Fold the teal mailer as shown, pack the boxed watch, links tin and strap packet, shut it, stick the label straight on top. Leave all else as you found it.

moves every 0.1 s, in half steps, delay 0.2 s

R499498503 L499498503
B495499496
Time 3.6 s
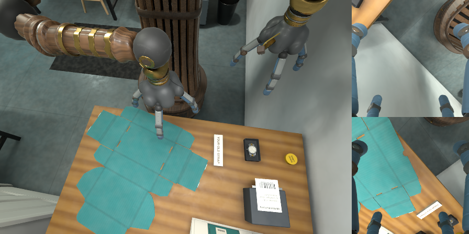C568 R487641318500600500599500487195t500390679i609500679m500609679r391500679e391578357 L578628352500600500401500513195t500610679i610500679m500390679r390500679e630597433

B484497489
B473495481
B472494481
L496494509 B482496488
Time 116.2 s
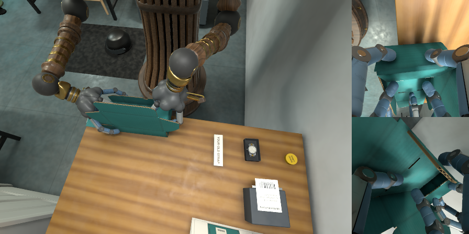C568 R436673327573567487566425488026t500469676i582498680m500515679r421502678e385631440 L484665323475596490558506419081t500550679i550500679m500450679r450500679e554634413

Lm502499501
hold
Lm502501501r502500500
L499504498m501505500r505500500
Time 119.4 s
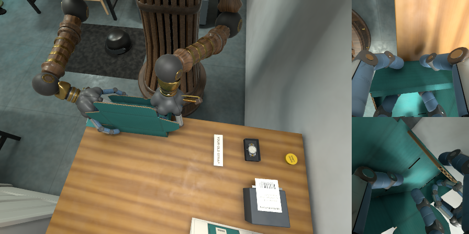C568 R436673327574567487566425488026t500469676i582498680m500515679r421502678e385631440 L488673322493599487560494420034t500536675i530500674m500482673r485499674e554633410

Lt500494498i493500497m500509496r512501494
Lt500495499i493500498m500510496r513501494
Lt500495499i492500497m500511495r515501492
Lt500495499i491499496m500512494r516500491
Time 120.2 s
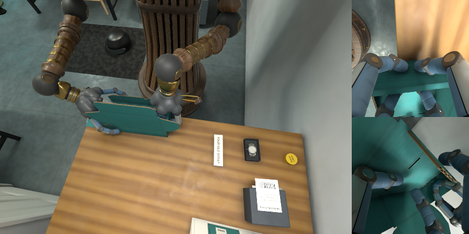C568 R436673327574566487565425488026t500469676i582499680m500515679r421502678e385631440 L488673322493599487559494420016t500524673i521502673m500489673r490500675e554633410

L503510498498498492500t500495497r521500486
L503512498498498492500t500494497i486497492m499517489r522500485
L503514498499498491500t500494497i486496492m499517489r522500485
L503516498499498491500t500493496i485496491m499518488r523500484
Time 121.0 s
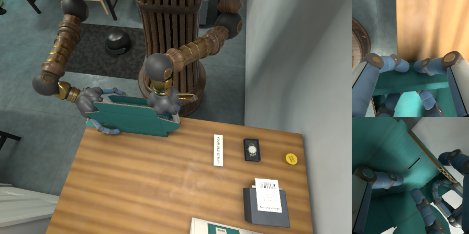C568 R436673327574566487565425489026t500469676i582499680m500515679r421502678e385630439 L488674322503599485560486421014t500523672i520504671m500490672r491500674e553632407

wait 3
Lt500495497i489496494m500515490r520500486
Lt500498499i493496497m500512493r516500490
Lt500500501i495496498m500509495r514500492
L503518498t500501501i497496499m500507496r512500493
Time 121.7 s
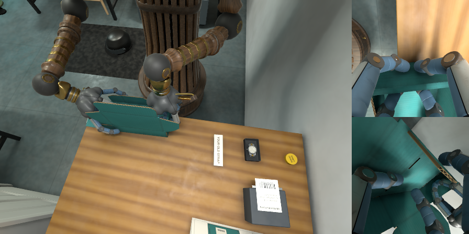C568 R436673327574566487565425489026t500469676i582499680m500515679r421502678e385631439 L488674322504599485560485421014t500523672i519504671m500490672r491500674e553632406

Lt500502501i499495500m500506497r510500494
Li500495500m499505497r509500495
Li501495501m499504498r508501496
Lr507501497
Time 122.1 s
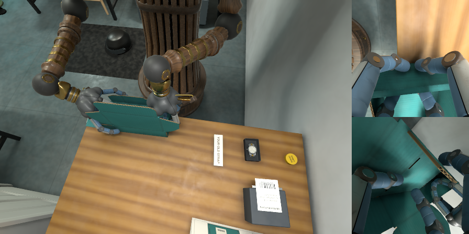C568 R436673327574566487565425488026t500469676i582499680m500515679r421502678e385631439 L488676322505599485560485421017t500526674i520505672m501489673r491500674e553632406

Lt500501500m499504498r506501497
Lm499503498
Li499497500
Lt500501501i500496500r507500496
Lt500499500i499500500m500497500r497500500
Lt500499500i499500500
Lt500500499m500497500
Lm501497500r497502500
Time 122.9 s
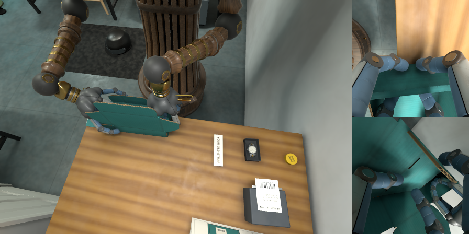C568 R436673327574566487565425488026t500469676i582499680m500515679r421502678e385631440 L488676322505599485560485421020t500528675i522503673m501487673r490499674e553632406

Lr497502500
Lm502497500r497503500
Lm503497500r497503500
hold
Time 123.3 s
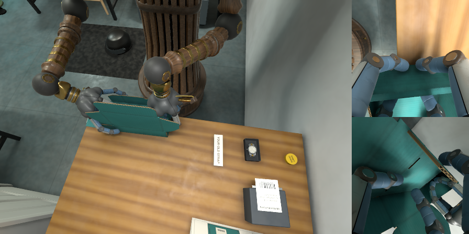C568 R436673327573567487566425488026t500469676i582498680m500515679r421502678e385631440 L488676321505599486560486421023t500527674i521504673m500485673r486499675e553632406

hold
hold
L503490501502502511500
Rt500493504i500503499 L505482501501504522500e512506521
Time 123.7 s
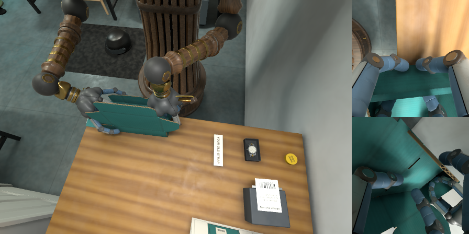C568 R436673327573567487566425488026t500469676i583498680m500515679r421502678e385631440 L488677321505599486560486421025t500527674i521504673m502483672r483501675e553632406

Rt500490505i500505498 L507476500503504529500e512508528
Rt500485507i500507498 L506476499503504526500
Rt500478508i498506498 L504484500502502515500m498497500r497497500
Rt500473508i496504499 Lm497497500r497495500
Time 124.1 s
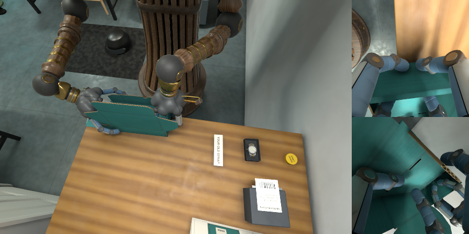C568 R435674327574566487565425488024t500471675i584501679m500515679r421503678e385631440 L488673322489599488560497420027t500527674i521504673m502481673r482501675e554633410

Rt500473508i494499501 L503498501499500503500m496497500r497495500
Rt500473508i493495503 Lm498497500r497498500
Lm501497500r497501500
Lt500508505i509496506m502490505r493504503
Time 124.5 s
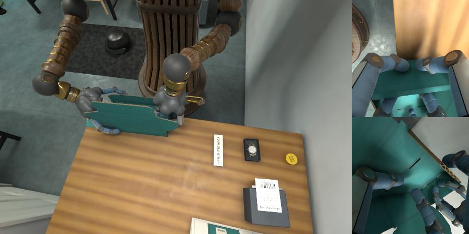C568 R435673327574566487565425488025t500470676i584504678m500515679r421502678e385631440 L488671321484598488559500419031t500527674i521504673m498476674r478496675e555634412

Lt500505505i507496506
L501502502i505497505m502492504r494503503
Lt500498501i498499501
Lt500496500i496500500
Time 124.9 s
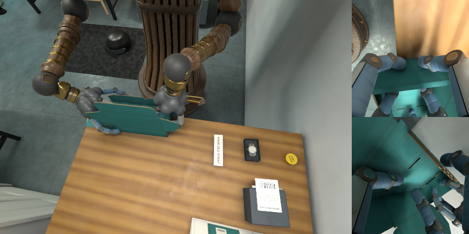C568 R435673327574566487565425488026t500469676i583502680m500515679r421502678e385631440 L488671321484598488559500419046t500533678i528500678m499467678r472499678e555634413

L502500499t500496500i495500500
Lt500496500i496500500
Lt500496500i495500500
Lt500496500i500500499
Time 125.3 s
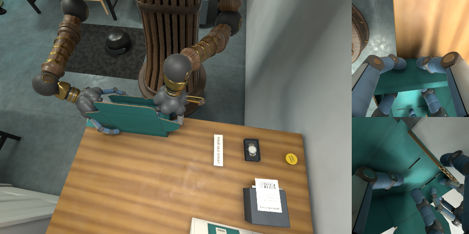C568 R435673327574566487565425488026t500469676i583502680m500515679r421502678e385631439 L489672321484598488559500419044t500529678i524500679m500465679r470499679e555634413

L501504502t500496500i500500499
L501508502t500496500
L501510502t500496500
L501510502t500498500i501500500
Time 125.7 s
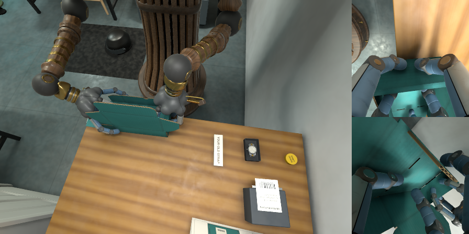C568 R435673327574566487565425488026t500469676i583502680m500515679r421502678e385631439 L489672321484598488559500419040t500524679i523500678m499465679r469499679e554634413

Rt500491504i499498499 Lt500495497i491500496m501511496r511501495
Rt500486505i499498498 Lt500488493i480500489m501522490r522501489
Rt500481506i499497498 Lt500482489i473500484m500528485r529500484
Rt500474508i498497499 Lt500487492i481499489m500517491r518500491
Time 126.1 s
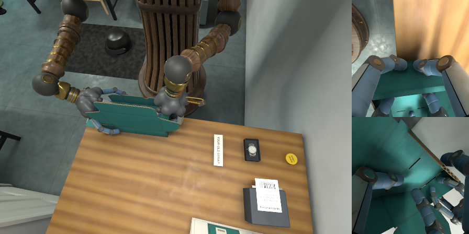C568 R435673327574567487565425488025t500470676i584502680m500515679r421503678e385631439 L489673321484598488559500419032t500521678i521500677m500469677r472499677e554634414

Rt500473508i496497500 L497500502t500489493i484497490m501510494r512502494
Rt500473508i494499501 Li486495491m503509495r510504495
Lm503510495
L497502502i486494491r510505495
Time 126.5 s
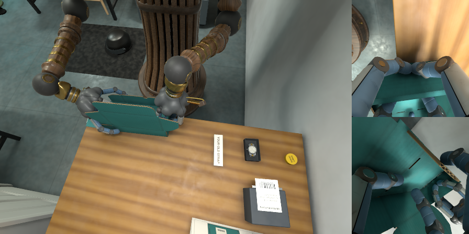C568 R436673327574566487565425488026t500469676i584499678m500515679r422502678e385631440 L489674321484598488559500420013t500515674i512503673m498482671r483497673e554634414

Rt500493504i499502501 L497504502501500497500m504510494r510506495
Rt500489505i498504502 L496506500
Rt500484507i497506502 L496508498
Rt500477508i495505502 L496508500499502498500i486493491m504510494r508507495
Rt500473508i493503501 L496512500
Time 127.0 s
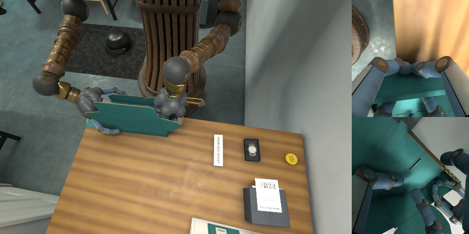C568 R435674327573567487566425488024t500471675i584501679m500515679r422503678e385631440 L489675321486598488560499420013t500515674i512503673m499482671r484498673e554634413

Rt500473508i492500500 L495512499499500498500
Rt500472508i495497499 Li486492492m505511494r508508496
hold
Lr507509497
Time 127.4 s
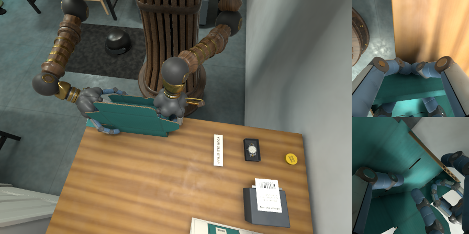C568 R436673327574566487566425489026t500470676i583503681m500515679r421502678e385630439 L489675321488598487560497420013t500514674i512503673m499482671r484498672e554634412

Rt500496503i503500500m500503500r498500500
Rt500494505i508500500m500506501r488500500 Lm505511493r507510497
Rt500491506i510501499r485500498 Li485497490m501510495r513502492
Rt500486507i508500499m500506500r486500498
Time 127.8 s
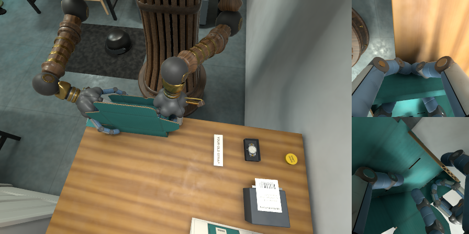C568 R435674327573567487566426488025t500471676i585502680m500516679r420502678e385631440 L489675321488598487560497420012t500514674i512503673m499482671r484498672e554634412

Rt500479508i505500500m500506500r492500500
Rt500473508i503500501m500506500r497500501
Rt500473508i502500501m500506500r499500502
Rt500473508i503500501m500506500r498500501 Lm504510495r512505494
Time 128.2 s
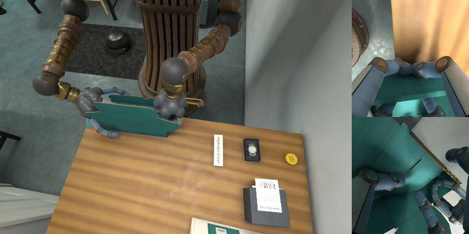C568 R435674327574567487565425488031t500473677i595502679m500523680r405502677e385631440 L489675320488598487560497420011t500514673i512503672m497483671r484496672e554634412

Rt500473508i504500500m500506500r497500501
Rt500473508i505500500m500506500
Rm500506499r499500500
hold
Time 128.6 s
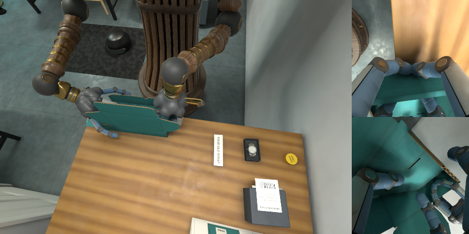C568 R435673327574566487565425488040t500470677i599502680m500530680r402502679e385631440 L489675320488598487560497420011t500514673i512503672m497483671r485496672e554634412

Rt500473507
Rt500474507m500501500
R499508503502498503500 Lt500492495i485496491m505510494r512506493
R487498505503496512500t500474507
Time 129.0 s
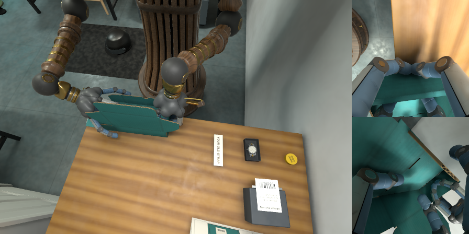C568 R436673327574566487565425488045t500470677i601502680m500535679r402502679e385631440 L489675320488598487560497420011t500514673i512503672m497483671r485496672e554634412

R473492509504496519500t500474507
R464492509505498525500
R462498506505498529500t500483504
R464506505505500532500t500492502
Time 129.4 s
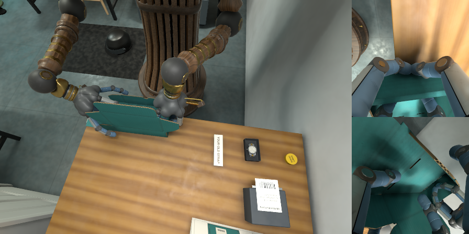C568 R431671328564576491575435488056t500459681i601502680m500535679r402502679e381629438 L489675320488598487560497420011t500514673i512503672m498483671r485496672e554634412

R466510506505500532500t500502499 Lr512507493
R466512506505500532500t500510496
R475508505505500525500t500515494
R488502503t500514495
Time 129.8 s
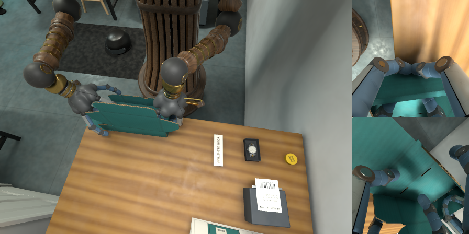C568 R424673329547588493587452487055t500460680i601502680m500535679r402502679e378627436 L489675320488598487560497420011t500514673i512503672m498483671r485496672e554634412

Rt500502500i500499499r499499500 Lm506510494r512508493
Rt500494503
Ri501498499
Rr499499500
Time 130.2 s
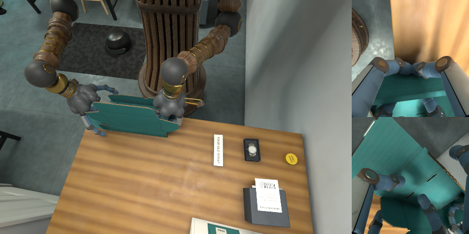C568 R421673329540591495590459486043t500472676i601502680m500535679r401501679e377626435 L489675320488598487560497420011t500514673i512503672m498483671r485497672e554634412

Rt500500501i498499500m500498500r504499500
R501498502499500498500i492500500r509499500
R501498502499500494500i489500499r512500500
R501496502499500494500i489500500r512500500
R501496502499500494500i489500500r512500500 Li486495490m507510493r511509493
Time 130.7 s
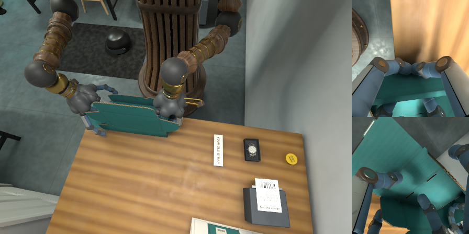C568 R421673329541591494590459486047t500467679i599500679m500534679r404500679e377626435 L489675320488598487560497420011t500514673i512503672m498483671r485497672e554634412

R502496503499500494500i488500500r512500500
R501496502499500494500i488500500r512500500
R503496501499500494500i488500500r512500500
R503496501499500494500t500501500i499500500r501500500
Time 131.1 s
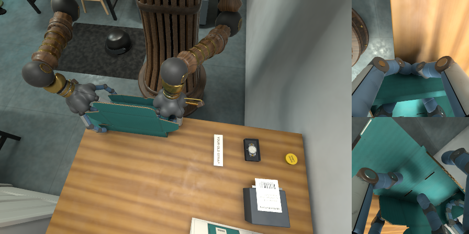C568 R422673329545589494588454487046t500467679i585500679m500533679r419500679e377627436 L489675320488598487560497420011t500514673i512503672m498483671r485497672e554634412

R503496501499500494500t500507497i491500500m500490496r509500500e493496500
R503496501499500494500t500516493i478500499m500478490r521500498
R503496501499500494500t500522488i463500494m500468482r536500493
R505496501500500493500t500518490i466500494r533500493
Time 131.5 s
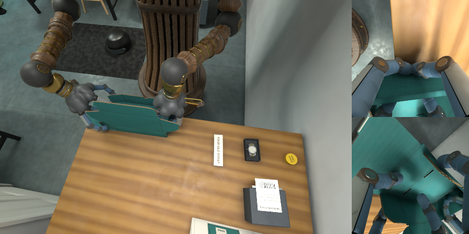C568 R422672329549587493586450487043t500469678i578500679m500531678r426500679e377627437 L489675320488598487560497420011t500514673i512503672m498483670r485497672e554634412

R504496500499500494500t500516494i471500492m500480490r529500492
R504496500499500494500t500511498i482500495m500488497r518501495 Li486494491m508510494r511510494
R505496501499500494500t500506501i498501500m500495502r502501500
R505496501499500494500t500478508i511501509m500530513r489501510
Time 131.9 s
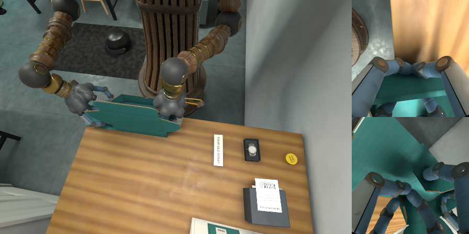C568 R423671329553584492583446487000t500489669i543499674m500504664r460499673e377627437 L489675320488598487560497420011t500514673i512503672m498483670r485497671e554634412

R505496501499500494500t500480506i495501508m500530511r501501510
R505496501499500494500t500479505i491501506
R505496501500500493500i485502502r512502502
R503498501499500494500i488502500r510502500
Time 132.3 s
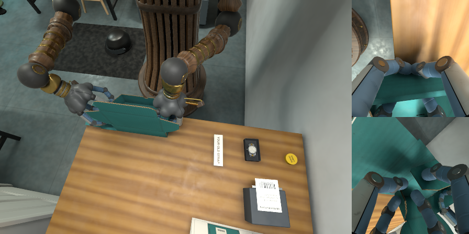C568 R424670329558581492580442488035t500472678i541499681m500527678r460499681e378628438 L489675320488598487560497420011t500514673i512504672m498483670r485497672e554634412

R503498501t500500501i491502498m500501500r508502498
Rt500501500
Ri497501497r504502497
Ri499501498
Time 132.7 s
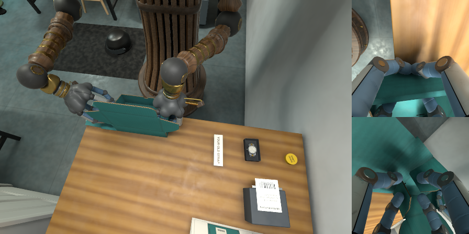C568 R424670329561579491578439488047t500466679i530500682m500533679r468500682e379628438 L489675320488598487560497420011t500514673i512503672m498483670r485497672e554634412

R505500501501500497500i501501498r501501498 Li485493491r510511494
R520500498499500487500i502501498r500501498
R535500496497500479500i504501499r499501498
R541502495496500481500i505501500r497501499
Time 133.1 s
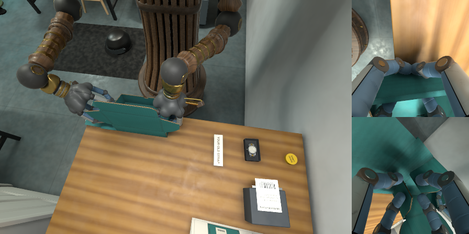C568 R425670329561579491578438488046t500467679i527500679m500533679r471500680e379628438 L489675320488598487560497420011t500514673i512503672m498483670r485497672e554634412

R541502495498500489500i505501501r496501500
R539500496499500494500i505501501r495501501
R537500497i504501501r495501501
R537502497498500497500i503501501r496501501
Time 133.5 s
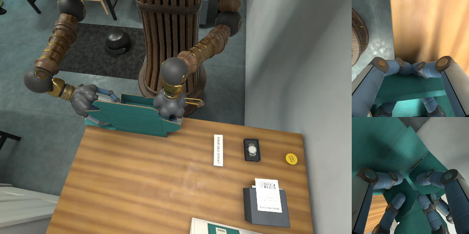C568 R433670328570570490570429489046t500468679i530500677m500533679r471500677e382629438 L489675320488598487560497420011t500514673i512503672m498483670r485497672e554634412

R536502498r496502502
R524502498i503502502
hold
R510502501500500500500i505503502r495503502
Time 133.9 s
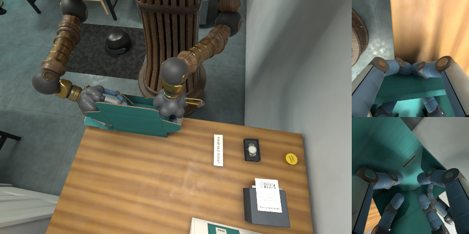C568 R439670327572569489568427490046t500468679i531499678m500533679r469499677e385630438 L489675320488598487560497420011t500514673i512504672m498484670r485498671e554634412

Rt500499501
Rr495503502
Ri505502502 Lt500491495m509509495r510512495
hold
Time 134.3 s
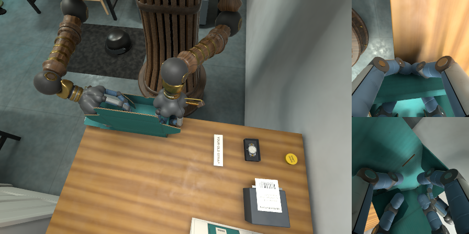C568 R440670326572568489567427490046t500468679i532500679m500533679r468500679e385630438 L489675320488598487560497420011t500514673i512504672m498484670r485497671e554634412

Rt500498501i505502502
Ri505502501
hold
Rt500498500
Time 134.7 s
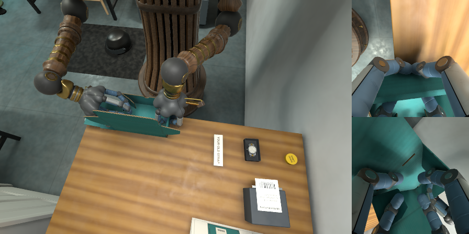C568 R441670326572568489567427490046t500468679i533500680m500533679r467500679e385630438 L489675320488598487560497420011t500515674i512504672m499484670r485498672e554634412

Rr496503500
Rt500497500
hold
hold
Ri504502500
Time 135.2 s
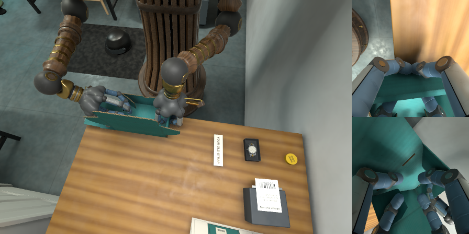C568 R441670326572568489567427489046t500468678i533500679m500533679r467500679e385630438 L489675320488598487560497420011t500515674i512504672m499484670r485498672e554634412

Rt500497501
Rt500497502
Ri505502501
Rt500501500i498500499m500495498r502501499
Rt500504498i493500497m500491496r508500497
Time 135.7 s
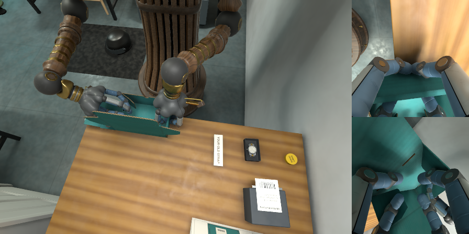C568 R441670326573568489567427489046t500467678i532500678m500533679r467500678e385630438 L489675320488598487560497420011t500515674i512504672m499484670r485498672e554634412

Rt500505498i492500497r508500497
Rt500503499i496500499m500496499r505500499
Rt500496502i507500504m500506503r493500503 Lt500490494i484492489r509513494
Ri511501504r490500504
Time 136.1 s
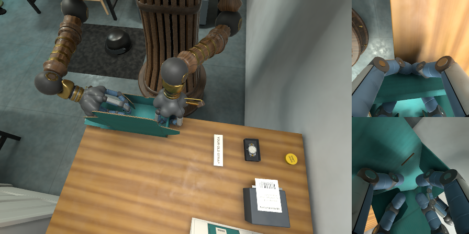C568 R441670326572568489567427490036t500471677i526500676m500526676r474500676e385630438 L489675320488598487560497420011t500515674i512504672m499484671r485498672e554634412

Ri511501504m500506502r489500504
Ri510501503r490500503
Ri509501503r491501502
Ri509500502r492501502
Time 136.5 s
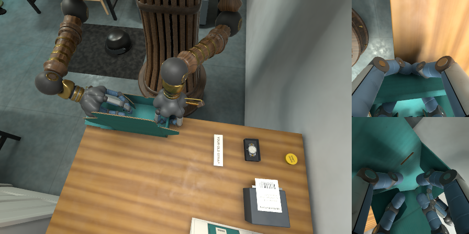C568 R441670326572568489568427490045t500467679i530500678m500531679r470500678e385630438 L489675320488598487560497420011t500514673i512504672m499484671r485498672e554634412

Ri508500502r492501502
hold
hold
R501500502500500500500
